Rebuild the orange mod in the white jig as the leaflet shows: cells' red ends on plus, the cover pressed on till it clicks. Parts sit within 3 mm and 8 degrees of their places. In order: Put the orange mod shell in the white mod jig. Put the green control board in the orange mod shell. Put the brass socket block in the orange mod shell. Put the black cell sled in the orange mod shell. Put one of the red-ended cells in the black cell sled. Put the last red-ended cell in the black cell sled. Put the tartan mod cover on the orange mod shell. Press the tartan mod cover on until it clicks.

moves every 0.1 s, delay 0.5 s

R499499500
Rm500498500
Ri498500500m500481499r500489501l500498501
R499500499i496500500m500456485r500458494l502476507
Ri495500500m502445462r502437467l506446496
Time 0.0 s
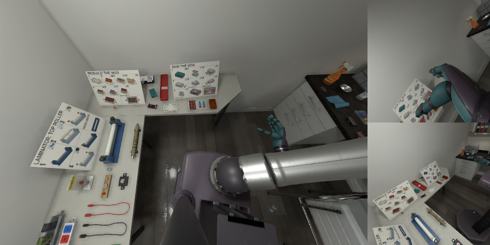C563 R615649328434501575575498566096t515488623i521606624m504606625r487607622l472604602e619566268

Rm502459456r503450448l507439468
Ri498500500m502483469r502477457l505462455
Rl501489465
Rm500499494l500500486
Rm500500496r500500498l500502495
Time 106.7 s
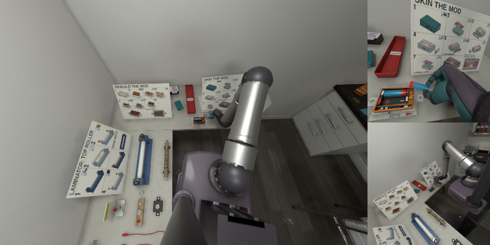C563 R562717377463590523551499586004t515533624i516559625m507545563r490543556l478542551e571584338

R551509494506536504500
R548509493506534502500
R543510492505532502500
R536510492504528501500
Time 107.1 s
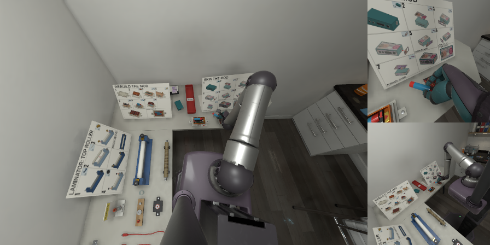C563 R578719378469587539578499563004t515533624i516559625m507545563r490543556l478542551e577589337

R528512492503524501500
R519512494502517500500t503515494
R511512496502511500500
R506509498
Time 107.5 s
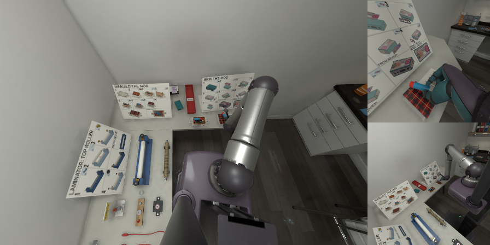C563 R595722376484583554596500529004t515533624i516559625m507545563r490543556l478542551e581594337

R502506498
hold
R500501499
R500500499
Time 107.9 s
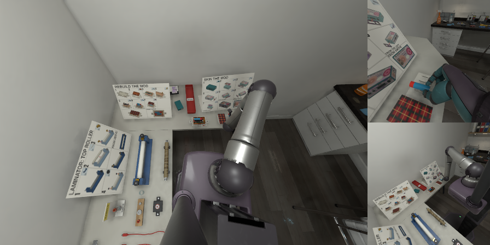C563 R603726375496581559600500507004t515533624i516559625m507545563r490543556l478542551e582599337

hold
hold
hold
hold
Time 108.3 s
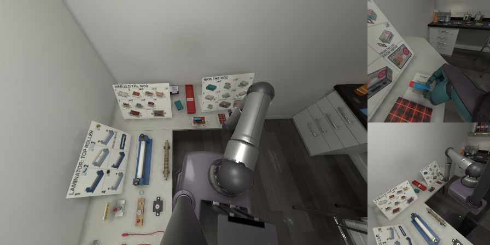C563 R603728375497580559600500505004t516533623i516559625m507545563r490543556l478542551e582601337

hold
hold
R499499499
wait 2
R500500499
R500501498501499500500
R501503497
R501504497
R501505498500499500500
R500506499
R500505500
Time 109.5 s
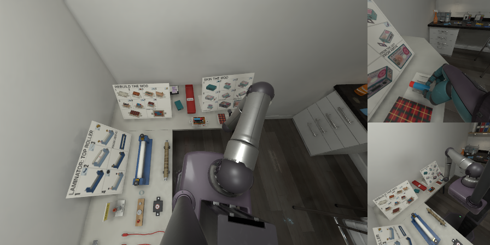C563 R603728374497580559600500505004t516533623i516559625m507545563r490543556l478542551e582601337

R500505500
R500504499
R500504499
R500499499
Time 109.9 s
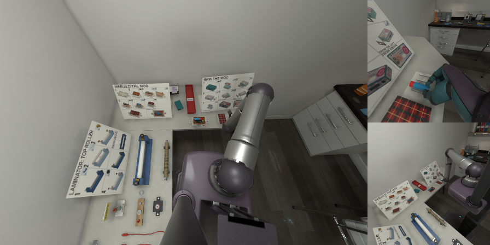C563 R603729374496580560600500507004t516533623i516559625m507545563r490543556l478542551e583603337

hold
R499499499
hold
hold
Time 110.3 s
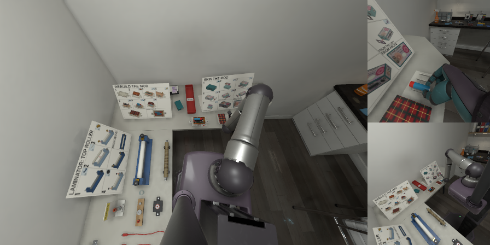C563 R604731374496580560600499507004t516533624i516558625m507545563r490543556l478542551e583604338

hold
Rt501509498i501492497
Rt500501500i500499500
Rt500498500i500502500
Rt500497500i499504500
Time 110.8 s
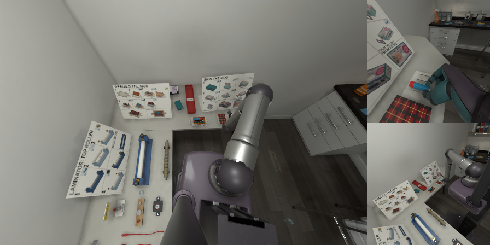C563 R603730374496580560600500507004t516533623i516558625m507545563r490543556l478542551e583604337

hold
Rt500498500
Rt500499500i500503500m500498503r500498504l500498503
Ri500503500m500499504r500499503l500499503
Rm499499507r500498507l501498506
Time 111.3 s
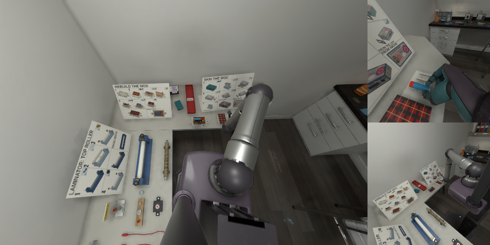C563 R603730374496580560600500507007t515531624i516560625m507545563r490543556l478542551e583604337

Rr500499504l500499504
Rm500500503r500500504l500500503
Rm500500502r500500502l500500502
Rm500500502r500500502
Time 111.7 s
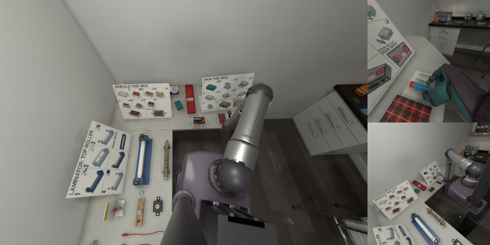C563 R603730374496580560600500507010t515529624i515564625m507544565r490542558l478541553e583604337

Rm500500502r500500502
Rm500500502r500500502l501500501
Rm500500502r500499501
Rm500500502r500499501
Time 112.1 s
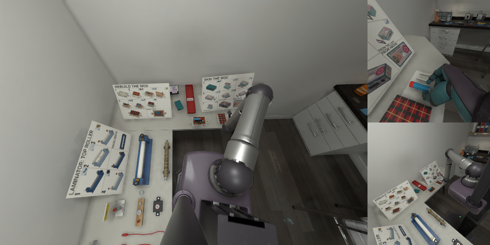C563 R603730374496580560600500507011t515528624i515566625m506543571r490541564l478540558e583604337

Rl500499501
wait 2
R500499502
R499500506499500500500
R499500510
R498501512498501500500
R499501512
R499501510
R499501507
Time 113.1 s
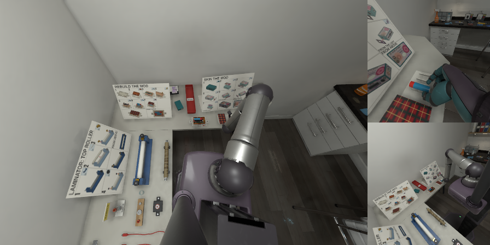C563 R603730375496580560600500507011t515528624i515566625m507543574r490540566l479539560e583604337

hold
R500500501
hold
hold
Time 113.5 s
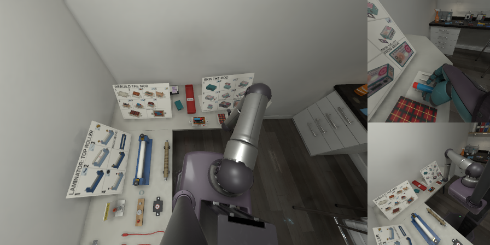C563 R603731378496581558600500506011t515528624i515566625m507543574r490540566l479539560e581604338

Rt500503500i500496500
hold
Rt500503500i500496500
Rt500501500i500498499
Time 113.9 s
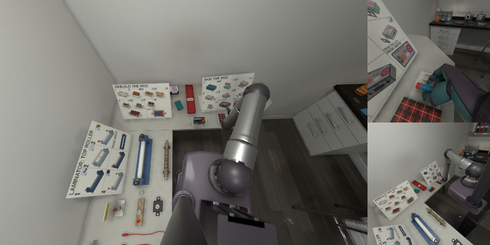C563 R603731380497581558600500506011t515528624i515566625m507543574r490540566l479539560e580604339

Rt500505499i501494498m500500498r500500498l500501498
Rm500500497r500500497l501500497
Rt500505499m500500497l501500497
Rm500500497r500500497l501500498
R500499499m500500497r500500497l500500498
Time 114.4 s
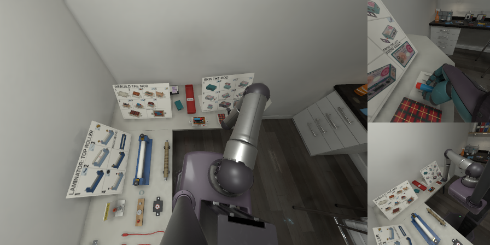C563 R603731380497581558600500506008t515530624i515563625m507543574r490540566l479539560e580604339

R500497499m500500497r500500497l500501498
R500494500m500500497r500501498
R500489500
R500486500
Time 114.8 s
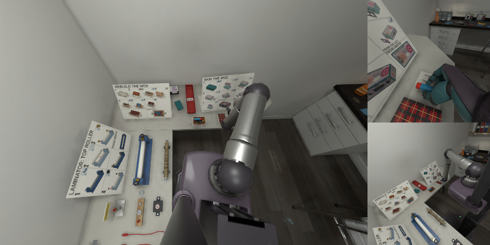C563 R603731380497581558600500506006t516531624i516561625m507544570r490540562l479539556e580604339

R500484499r499501499l500501499
R500486499
R500488499
R500491499
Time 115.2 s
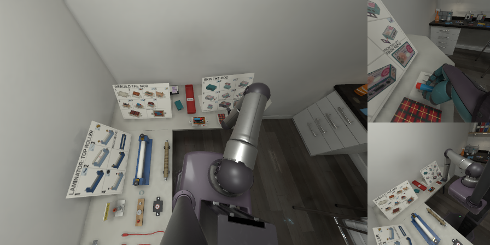C563 R603730380497582558600500506006t515531624i516561625m507544567r490541560l479540554e580603338

R500495499
hold
hold
hold
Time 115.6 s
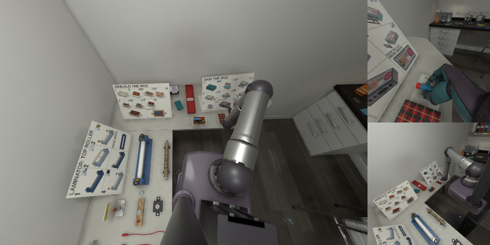C563 R603725380497581558600500506006t515531624i516561625m507544567r490541559l478541554e580598338

R494493500499495499500
R487489501499489499500
R476488502499480499500
R467491501499473499500
R458494500499467499500
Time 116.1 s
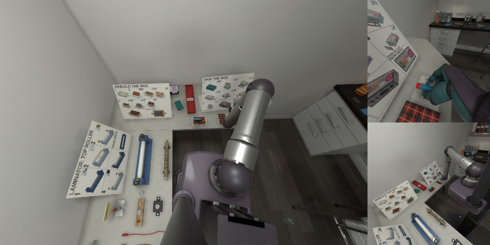C563 R603724380497581558600500506006t515531624i516561625m507544567r490541559l478541554e580597338

R451496498499463498500t501505499i500496499m500501499
R446497497500461498500t501506498i500495499r500501499l500500499
R442497495500460498500t502507498i501493498m500501498r500501498l500500498
R440497494500460498500t501508498i501492498m500500498r500501498
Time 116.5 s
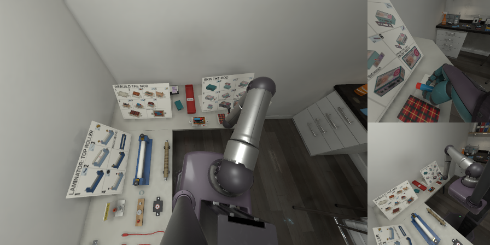C563 R595721381485582555596499528006t515532624i516561625m507544567r490541559l478541554e580594337

R438497493500460498500t501509498i501490497m500500498r500501498
R437496493501460498500t501510497i502489497m500500498
R436495492501460498500l500501499e483497506
R435495491501461498500t501511497i502489497r500500499e480496507
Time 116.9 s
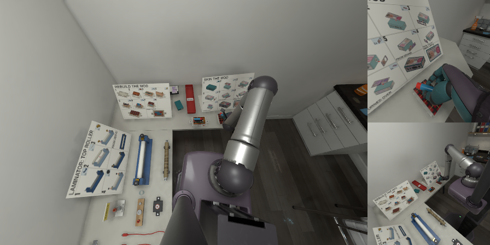C563 R579720380468583545579497561005t516533624i516561625m507545566r490542558l478541553e580593337

R437496490501463497500
R444500489502467498500
R453504489502472499500
R468508491501481500500
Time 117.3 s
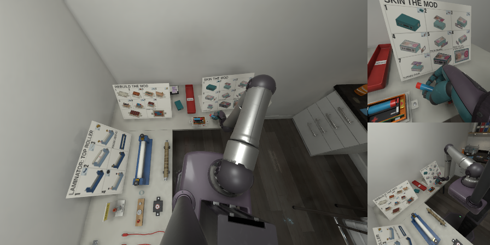C563 R558719377454584528545495589005t516533624i516560625m507545563r490543557l478541551e577592338

R481509494500488500500t500509498i501490497
R491508497t500505499i500494498
R496506498t500504499i500496499m500500501r500500501l501499501
Rm500500502
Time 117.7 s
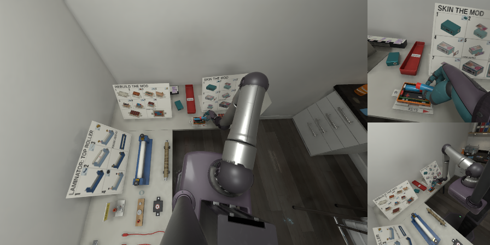C563 R540719374449586511509493599005t516533624i516560625m507545563r490543556l478542551e571591340

Rr500499502l501499502
Rm500500502
hold
hold
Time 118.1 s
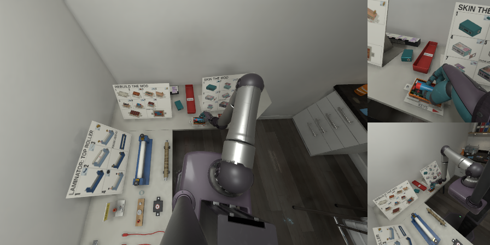C563 R534722372449586505498493600005t516532624i515561625m507545563r490543557l478541551e569594341

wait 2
R500500499
R500501500499500500500
R500501500498500500500
R500501501497499500500
R500501500
R500503500
R500504499
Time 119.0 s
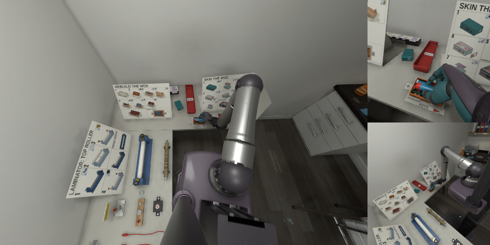C563 R534723372449586505498493600005t516532624i515561625m507545565r490542558l478541553e569595342

R500505499
R500504499
hold
R499501499t500504499i501494498
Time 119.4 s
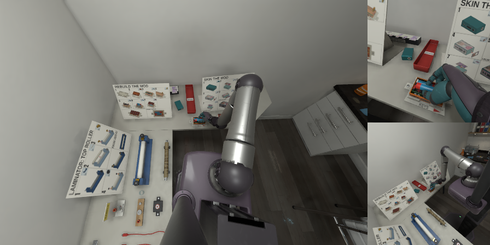C563 R534723372449586502497496600005t516532624i515561625m507545565r490542558l478541553e569595342

R498500499
R498500499500500501500
R499500499500500503500
R501500499500500504500
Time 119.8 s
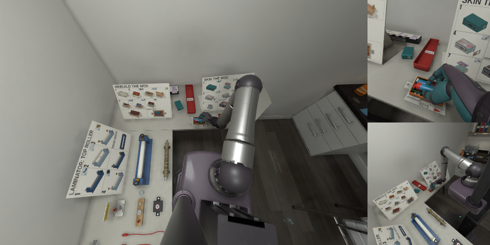C563 R534725372449586502497496600005t516532624i515561625m507545565r490542558l478541553e569596342

R503500499500501505500
hold
R502499498500500503500
hold
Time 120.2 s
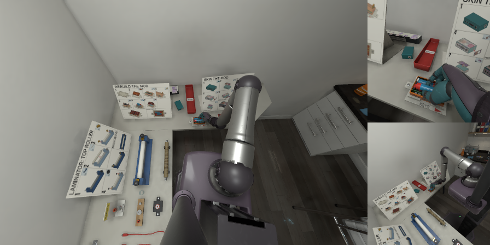C563 R533725372448585502497496600006t516532624i516560625m507545565r490542558l478541553e569597342

R500499499
hold
hold
Rt500503499i500498499
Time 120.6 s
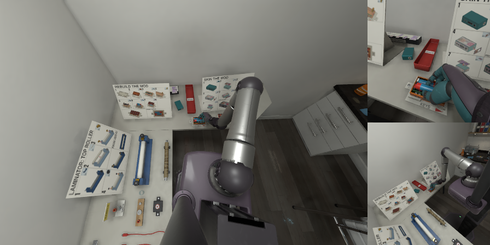C563 R534726372444583502498496600006t516532624i516560625m507545565r490542558l478541553e571598341

Rt500499500i500499500
Rt500498500i500502500
Rt500496500i500504500
Rt500496500
hold
